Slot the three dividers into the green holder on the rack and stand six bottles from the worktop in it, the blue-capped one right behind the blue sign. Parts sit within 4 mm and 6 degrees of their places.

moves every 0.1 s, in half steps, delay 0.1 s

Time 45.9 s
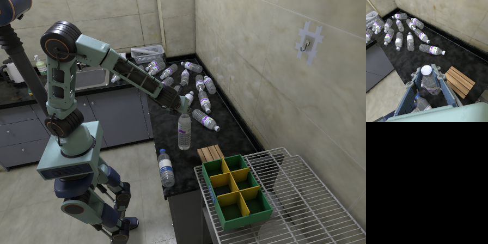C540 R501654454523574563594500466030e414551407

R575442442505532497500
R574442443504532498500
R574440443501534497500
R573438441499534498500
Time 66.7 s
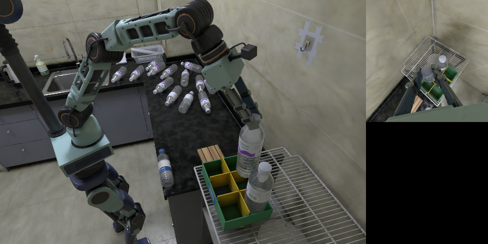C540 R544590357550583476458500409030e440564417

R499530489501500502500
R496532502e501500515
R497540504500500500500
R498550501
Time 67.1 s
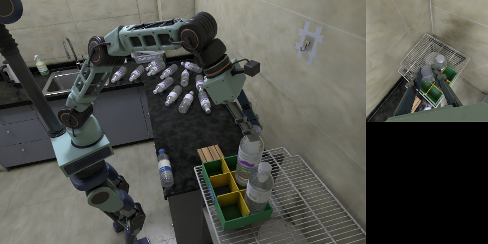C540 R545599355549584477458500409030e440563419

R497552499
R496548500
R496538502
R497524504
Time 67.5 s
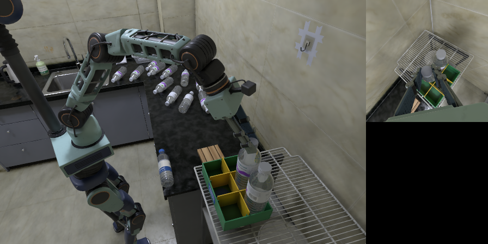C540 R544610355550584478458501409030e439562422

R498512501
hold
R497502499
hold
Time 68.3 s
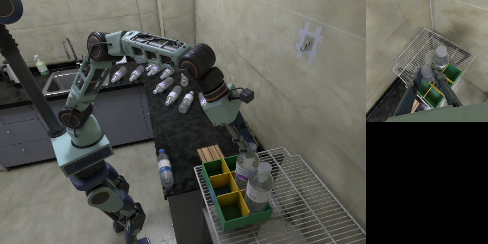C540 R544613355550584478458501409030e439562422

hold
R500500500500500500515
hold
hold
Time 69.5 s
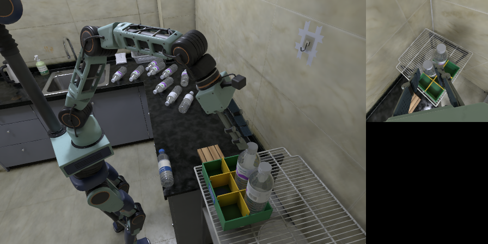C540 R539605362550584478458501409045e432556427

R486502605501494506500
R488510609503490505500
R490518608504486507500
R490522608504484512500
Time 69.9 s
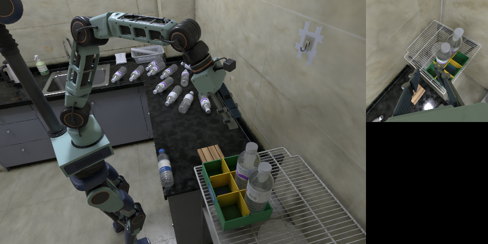C540 R536607385548586483465501406045e423552435

R491526607504482512500
R491532607504480512500
R489532603504480512500
R489536603504478512500
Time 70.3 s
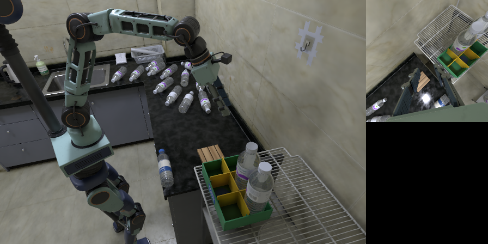C540 R534613409543590491478500402045e420550440

R488540601502478512500
R486542601501478511500
R484544597501480511500
R482546598501478511500
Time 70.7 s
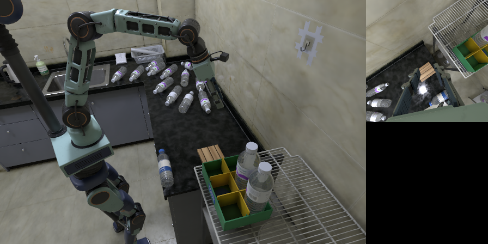C540 R531622431536593498494500400045e420551444

R480548594501478511500
R478552594501478511500e502506529
R472554592500478509500
R470554589500478509500
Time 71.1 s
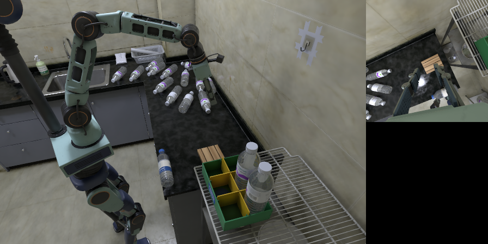C540 R526634451529596503511500401045e420552449

R467554586498478510500
R465554587498478508500
R460556587498478508500
R459556585499478507500
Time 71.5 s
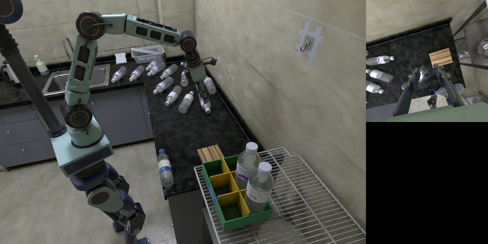C540 R519646470522597506527499404045e420553455

R458556583499476507500
R457552582498476508500
R454552584498476508500
R454554584498476508500
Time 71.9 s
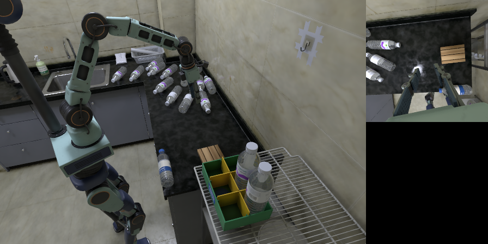C540 R509658488515599507544500410045e421556461

R453552582497476506500
R453550582497476506500
R451548583498476505500
R451550583498476505500
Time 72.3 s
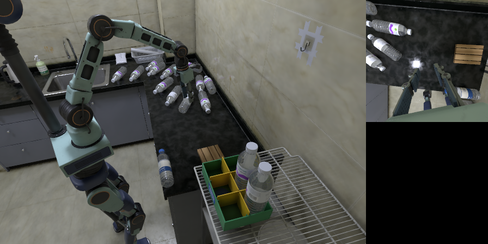C540 R499669507509599506560500420045e423560468

R449550584496476505500
R450548585496476505500
R452546585497476504500e498532551
R452546585497476504500
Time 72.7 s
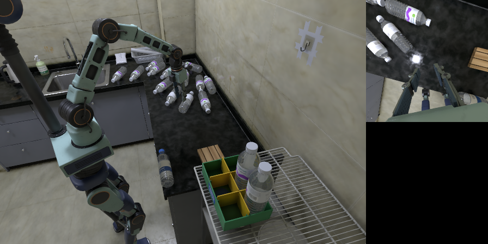C540 R489680525504600504574500432045e423566479

R451546587497474504500
R452546585497474504500
R454546584496476502500
R454546584496478502500
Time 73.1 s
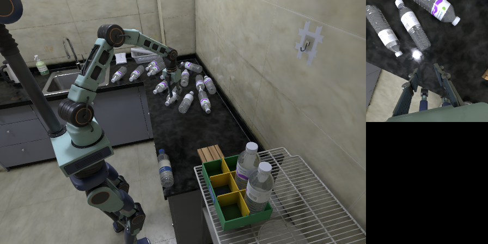C540 R478690544501600501585499448045e423576490

R453548586498480501500
R455550585498482501500
R456550583500486500500
R459552581501490502500
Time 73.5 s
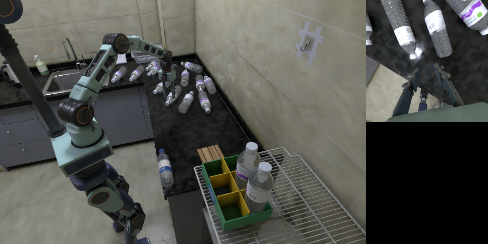C540 R468701563500600499591499460045e422590501

R467550565
R478544544
R489526522502500499500
R498510508
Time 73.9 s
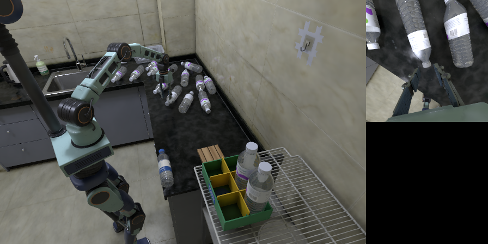C540 R463710573500600499592500462045e421601508

hold
hold
hold
hold
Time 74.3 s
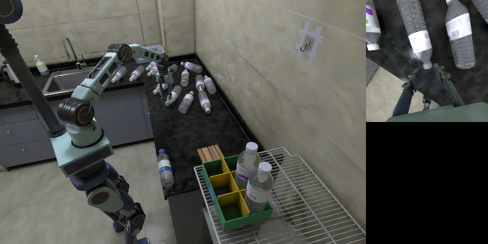C540 R463710573500600499592500462045e421601508

hold
R503500501
hold
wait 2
R500518500500498500500
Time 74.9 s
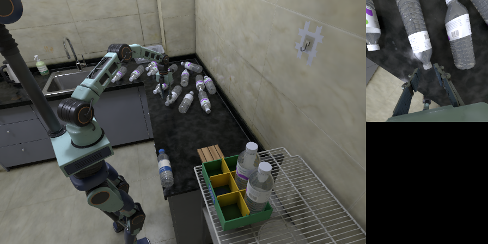C540 R463710573500600499592500462045e421601508

R502538499500496500500
R502554499
R502558499
R500548500502500499500
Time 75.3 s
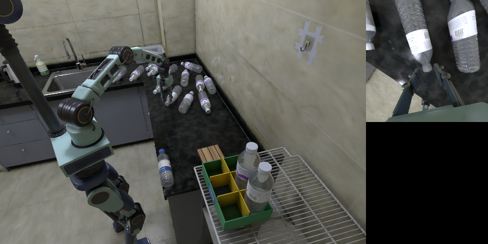C540 R464718573500600499593500463045e422608509

R500532500
R500514500
R500504500
hold
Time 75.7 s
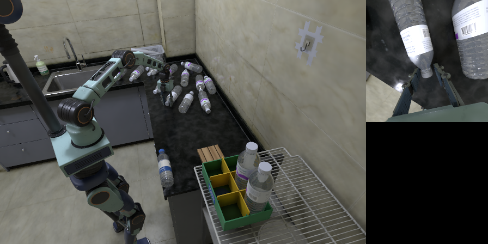C540 R464724573500600500593500463045e423610510

hold
R498500501500500500482
hold
R500500500
hold
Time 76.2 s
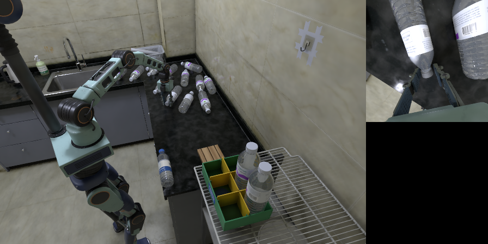C540 R464724573500600500593500463031e423610510

R500498500
R502484504
R504462507504500500495
R506434515513500495500
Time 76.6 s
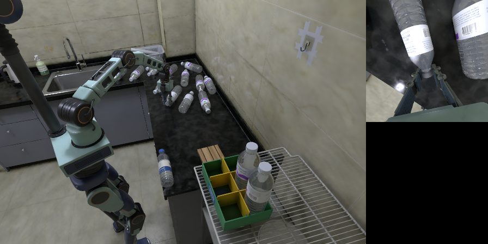C540 R464723574500600500593500463030e423608509

R508414523520500491500
R510402527527500490500
R510404527530498488500
R513410529534498487500
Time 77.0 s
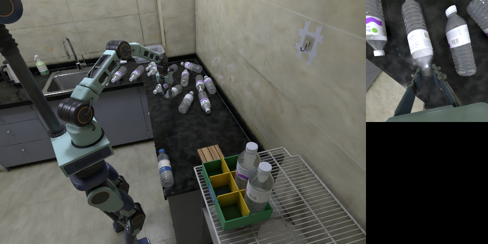C540 R466705578506599516593500463030e420589502

R514414535534500487500
R518420542534502487500
R522428554534500487500
R527442567532500487500
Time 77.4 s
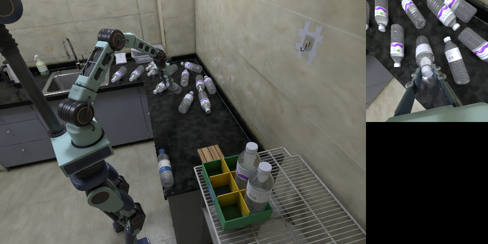C540 R469687587516590540593500463030e419578495

R534452581534500487500
R538464588534500487500
R538474593530500488500
R537484587521500493500
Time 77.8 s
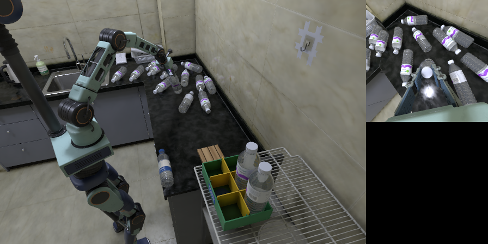C540 R476678605523578559593500464030e423584497

R533486580513500495500
R526474566
R518458551
R511450528
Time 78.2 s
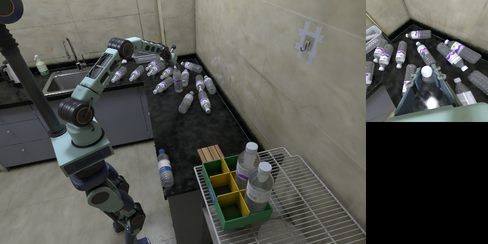C540 R483674621524573564593500464030e425597504

R506456515
R503472505
hold
hold
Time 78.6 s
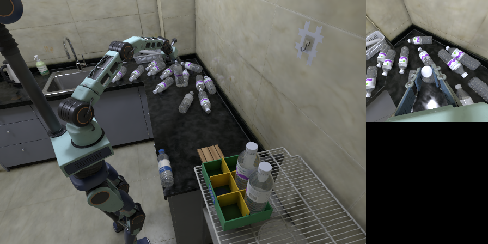C540 R484668624525573564593500464030e424598504

hold
hold
hold
R503482480502502499500
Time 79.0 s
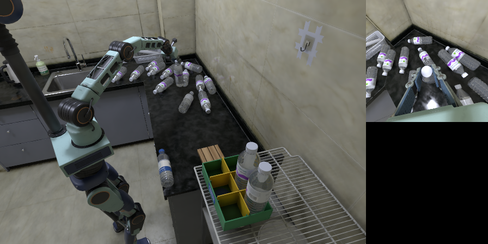C540 R484668624525573564593500464030e424598504

R511468460502504499500e493448479
R520454435498506501500
R525450419495508503500
R527450411495510503500
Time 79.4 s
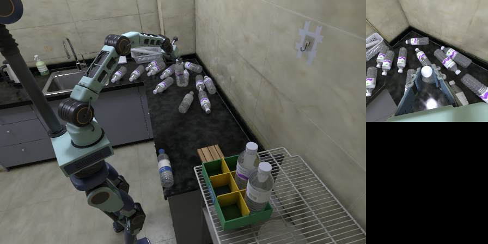C540 R488660611527574562592500460030e423584497

R529450405494514501500
R530452404494520501500
R533454405495524503500
R532454403496528505500
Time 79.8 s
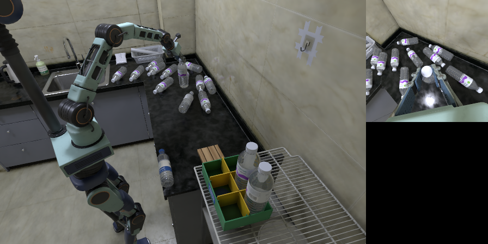C540 R494650591534576555585500448030e419570487

R534454402493530504500
R533454405493532504500
R535458404495532503500
R536458401496532505500
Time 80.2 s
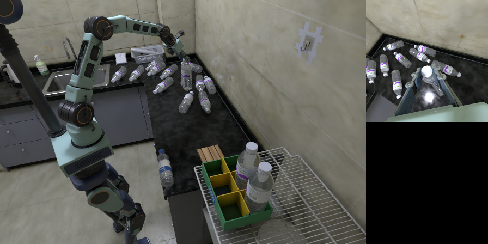C540 R502641570543579543571500430030e412562480

R536458401496532505500
R535458404496530502500
R535460404498530501500
R536458401498528501500
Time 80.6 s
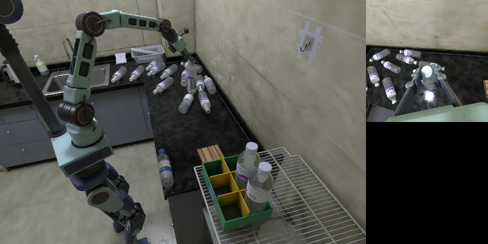C540 R510633549549581531553500415030e408557474

R534460402500528500500
R536462401499528498500
R535462404499526498500
R536460401500526500500
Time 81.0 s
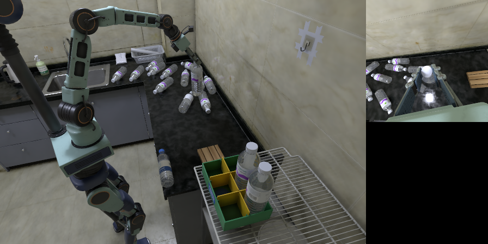C540 R518625528555581520535500406030e406553468

R536462401500526500500e494492485
R533462401500526500500
R532464403499524498500
R534464402499524498500
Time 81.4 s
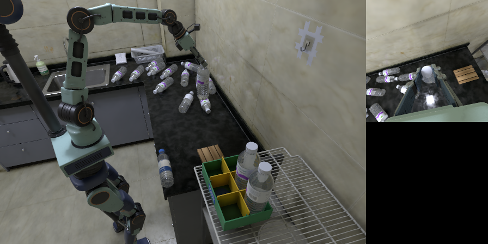C540 R525618506557582510516500401030e405551464

R534464402500522500500
R531466402500522500500
R531466397499522498500
R529466401499520498500
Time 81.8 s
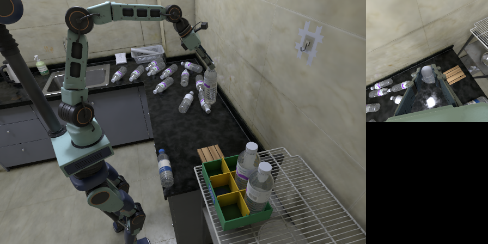C540 R533611484558582500499500400030e408550460

R528466399500520500500
R526468400500520500500
R525470398499518498500
R520470398499518498500
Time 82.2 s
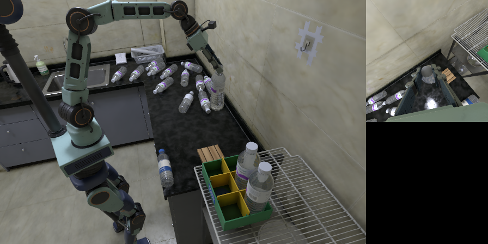C540 R539605462557582492485500401030e412550457

R517468396499518498500
R517468396499516498500
R512470396499516498500
R506472397500516500500
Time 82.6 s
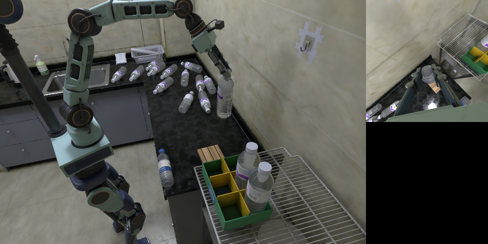C540 R542599439556582484472500404030e416551453

R501472395500516500500
R495472394499514498500
R489472395497514499500
R480472395499514498500
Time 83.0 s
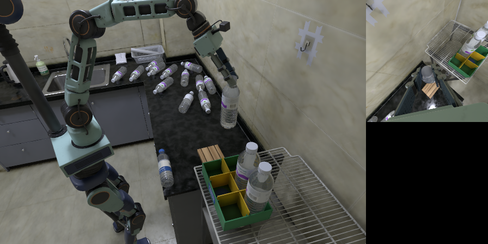C540 R541594416553582478462500408030e419551447

R476474400499512498500
R470476398499512498500
R466476398498510501500e500496479
R462478400498510501500
